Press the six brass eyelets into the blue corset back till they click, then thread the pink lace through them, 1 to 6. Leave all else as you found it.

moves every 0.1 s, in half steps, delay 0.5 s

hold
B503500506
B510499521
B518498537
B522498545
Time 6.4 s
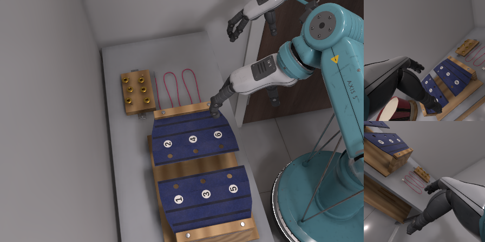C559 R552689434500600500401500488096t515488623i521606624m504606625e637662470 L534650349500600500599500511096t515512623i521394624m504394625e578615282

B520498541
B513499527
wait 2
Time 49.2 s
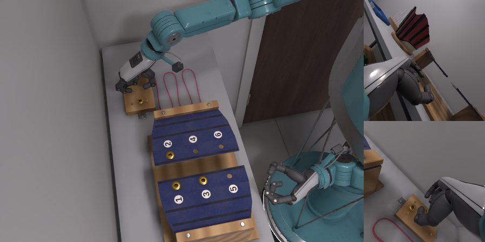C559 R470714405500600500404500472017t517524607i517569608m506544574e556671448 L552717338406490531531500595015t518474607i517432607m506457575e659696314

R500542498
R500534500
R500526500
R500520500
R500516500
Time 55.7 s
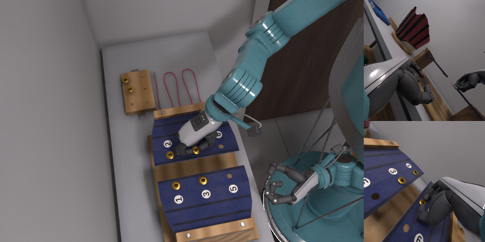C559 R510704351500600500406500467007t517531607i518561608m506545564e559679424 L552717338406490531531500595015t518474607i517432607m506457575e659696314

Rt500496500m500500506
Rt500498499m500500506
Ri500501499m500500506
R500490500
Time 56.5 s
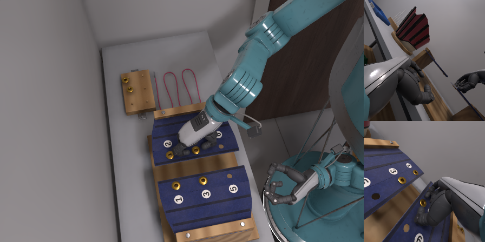C559 R510704351500600500406500467018t517524607i517570608m506544570e559679424 L552717338406490531531500595015t518474607i517432607m506457575e659696314

R432478552
R420494561500502500500
R416500565
R414500565500502500500
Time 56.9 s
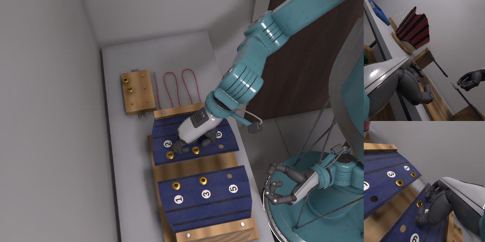C559 R509698352500600500406500467017t517525606i517570607m506544574e556677424 L552717338406489531531500595015t518474607i517432607m506457575e659696314

R416502565
R420506569500502502500
R425510575
R431514578500502500500
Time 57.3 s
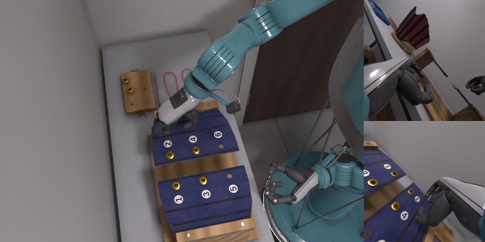C559 R494694363501600500405501468017t517525606i517570607m506544574e552672430 L552717338406490531531500595015t518474607i517432607m506457575e659696314

R439520582
R449528586500502502500
R455534592
R465538593500502502500
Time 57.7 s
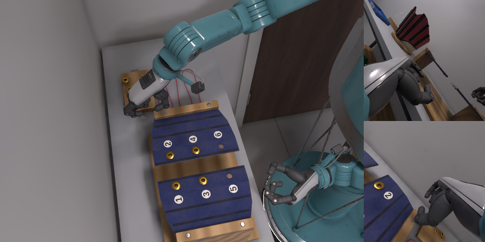C559 R477695377500600500405501469017t517525606i517570607m506544574e549667435 L552717338406490531531500595015t518474607i517432607m506457575e659696314

R473542593500502500500e507494540
R479544591500502500500
R481544587
R485538575500502500500
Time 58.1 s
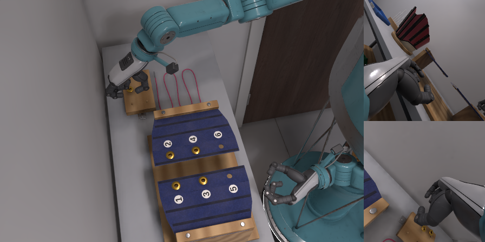C559 R465699395500600500405500470017t517525606i517570607m506544574e548665441 L552717338406490531531500595015t518474607i517432607m506457575e659696314

R488530560
R491520540500502502500
hold
hold
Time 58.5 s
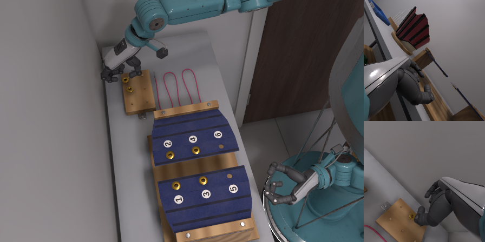C559 R460708414501600500404501471017t517525606i517570607m506544574e550664448 L552717338406490531531500595015t518474607i517432607m506457575e659696314

hold
R500500500
R500504500
R500520500
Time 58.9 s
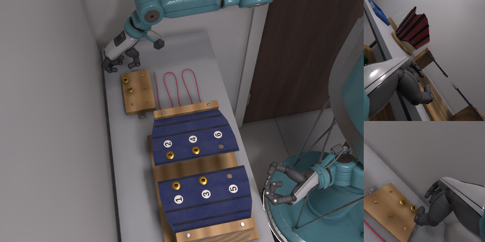C559 R457714425500600500404500472017t517525606i517570607m506544574e550663450 L552717338406490531531500595015t518474607i517432607m506457575e659696314

R500540498
R500548500
R498544500
R500536500
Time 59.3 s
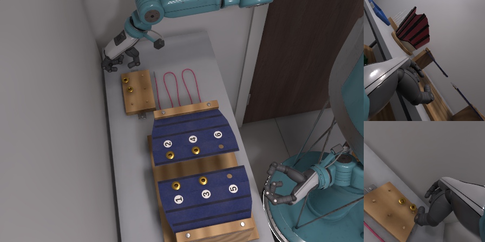C559 R457714425500600500404500472017t517525606i517570607m506544574e550663450 L552717338406490531531500595015t518474607i517432607m506457575e659696314

R500528500500500500500
R500520500
R498514500
hold
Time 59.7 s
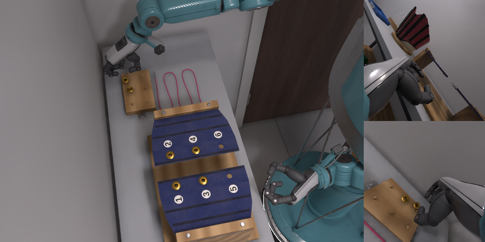C559 R457722425500600500404500472017t517525606i517570607m506544574e550665447 L552717338406490531531500595015t518474607i517432607m506457575e659696314

R500502500
hold
hold
hold
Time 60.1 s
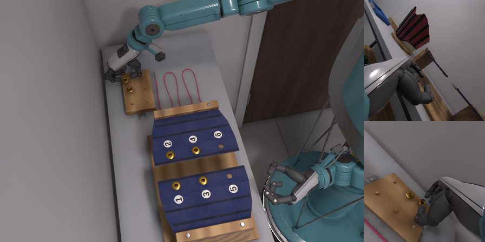C559 R457727425500600500404500472017t517525606i517570607m506544574e549665444 L552717338406490531531500595015t518474607i517432607m506457575e659696314

Rt500505500i500495500
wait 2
Ri500495500
hold
Rt500502500i500495500
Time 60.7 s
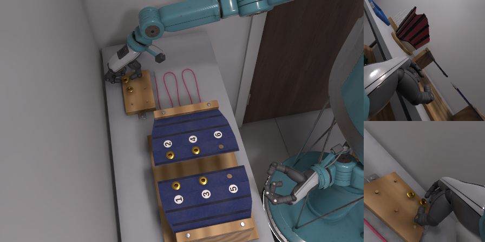C559 R457728425500600500404500472017t517525606i517569607m506544574e549665444 L552717338406490531531500595015t518474607i517432607m506457575e659696314

Rt501503500i501495500
Rt500499500i500499500
Rt500501499i500498498m500500498
Ri500497498m500500497
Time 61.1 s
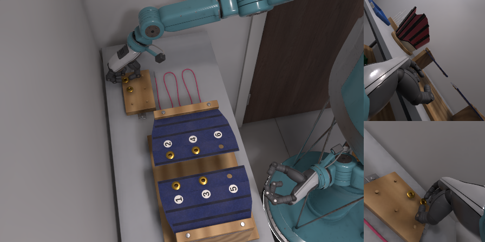C559 R457728425500600500404500472010t517529606i518564608m506544574e549665444 L552717338406490531531500595015t518474607i517432607m506457575e659696314

R500494500t501504498i501496498m500500497
R500484500m500500497
R500468500m500500497
R500454500500498500500m500500497
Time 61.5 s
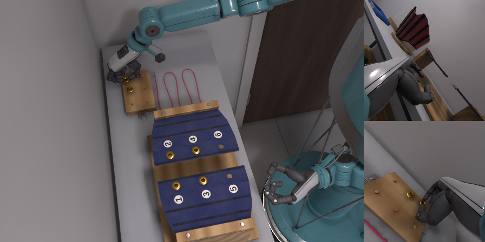C559 R457727425500600500404500472008t517530607i518561608m507544574e549665444 L552717338406490531531500595015t518474607i517432607m506457575e659696314

R500434500t499503499m500500497
R500414500500496500500
R508400492m500500497
R519398475500496498500
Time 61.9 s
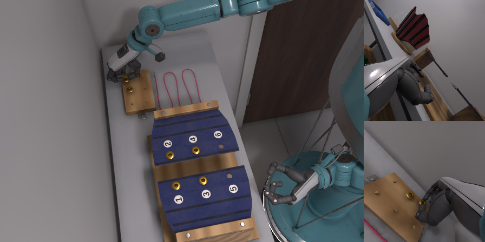C559 R457725425500600500404500472007t518531606i518561607m507544570e550665446 L552717338406490531531500595015t518474607i517432607m506457575e659696314

R536414455500494498500
R552440434
R565468420498496500500e514514510
R571488413498496498500
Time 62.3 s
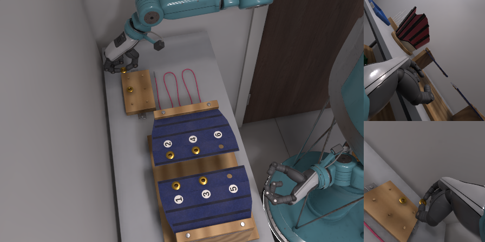C559 R457710425500600500405500470007t518531607i518561607m507544566e550662451 L552717338406490531531500595015t518474607i517432607m506457575e659696314

R573498411500494498500
R573502409
R571500409500496500500
R571500409500496498500
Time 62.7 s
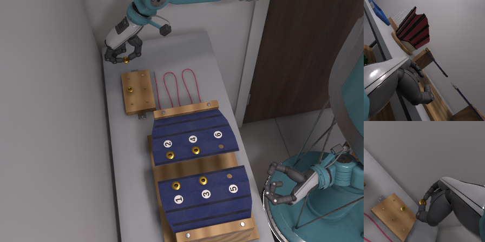C559 R466694414500600500405500467006t518531607i518561607m507544565e552663454 L552717338406489531531500595015t518474607i517432607m506457575e659696314

R571500411500496498500
R573500411500496498500
R573500411500494500500
R571500409
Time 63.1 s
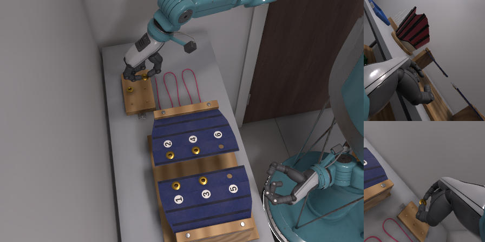C559 R481694396500600500406500465006t518531607i518561607m507544565e554668451 L552717338406490531531500595015t518474607i517432607m506457575e659696314

R571500411500496500500
R571498411500496498500
R571500411500496498500
R571500411500496500500
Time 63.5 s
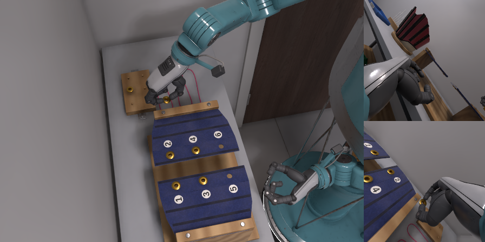C559 R496693377500600500408500462006t518531607i518561607m507544565e555673442 L552717338406490531531500595015t518474607i517432607m506457575e659696314

R571500411498496500500e498498440
R567504416498496500500e492488444
R558514430500496498500e500494450
R542526448t500503497i500497500e511506462
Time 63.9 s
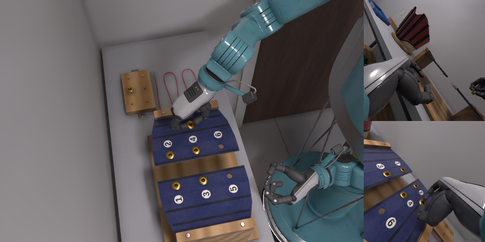C559 R509693361500600500409500459006t518531607i518561607m507544565e555676433 L552717338406490531531500595015t518474607i517432607m506457575e659696314

R527530467500498500500
R511530486
R504522496
hold
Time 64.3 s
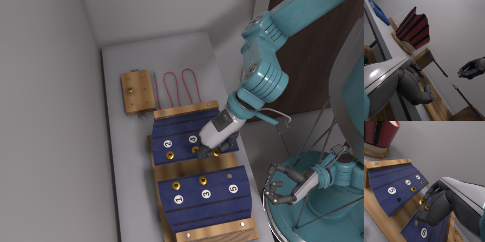C559 R524694341500600500410500457006t518531607i518561607m507544565e556676417 L552717338406490531531500595015t518474607i517432607m506457575e659696314

R500504500
hold
hold
R500502500
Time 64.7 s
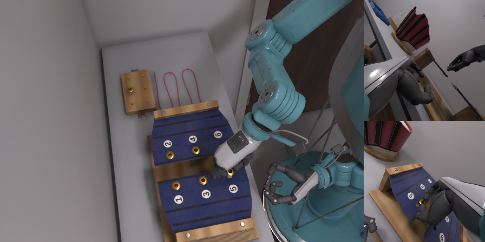C559 R529700335500600500410500456006t518532606i518562609m507544565e558678414 L552717338406490531531500595015t518474607i517432607m506457575e659696314

R500506498
R500508498
R502508500
R502508500
R500510500
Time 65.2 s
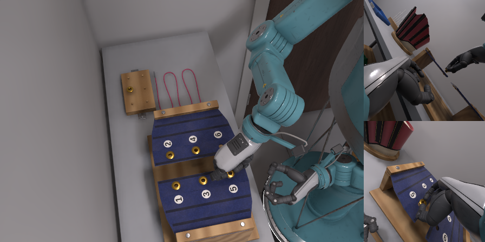C559 R529701335500600500410500456006t518532606i518562609m507544565e558678414 L552717338406490531531500595015t518474607i517432607m506457575e659696314

R500508500i501495497
R500506500
R500502500
hold
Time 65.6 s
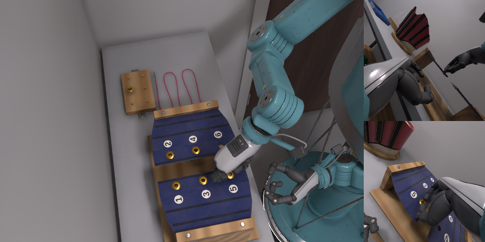C559 R530702335500600500410500456006t518532606i518562609m507544565e559679414 L552717338406490531531500595015t518474607i517432607m506457575e659696314

hold
Rt500501499i501497499
Rt499500500i500499500
Rt500499500i500501500
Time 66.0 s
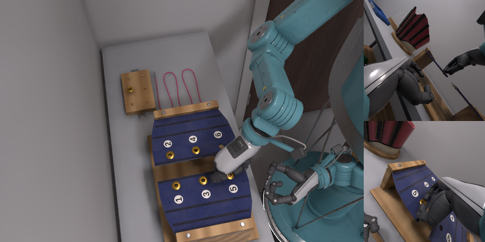C559 R529704335500600500410500456006t518532606i518562608m507544565e559679415 L552717338406490531531500595015t518474607i517432607m506457575e659696314

Rt500498500i499502500
Rt500497501i499503500
Rt500496500i500504500m500500501
Rt499494501i499506499m500499505
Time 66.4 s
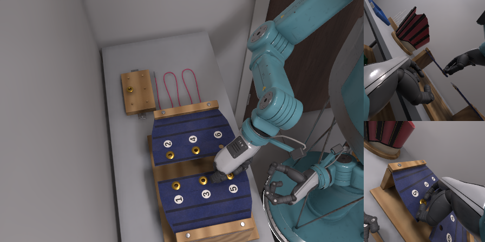C559 R529704335500600500410500456006t518532606i518562609m507544565e559679415 L552717338406490531531500595015t518474607i517432607m506457575e659696314

Rm500500506
Rt500498500m500500506
Ri500501500m500500505
R500490500t500500499
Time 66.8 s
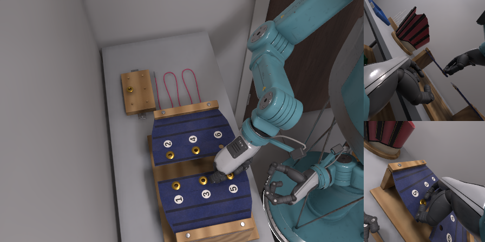C559 R529704335500600500410500456011t518529607i517565609m507544565e559679415 L552717338406490531531500595015t518474607i517432607m506457575e659696314

R500474502
R488458510
R471452529
R450462550
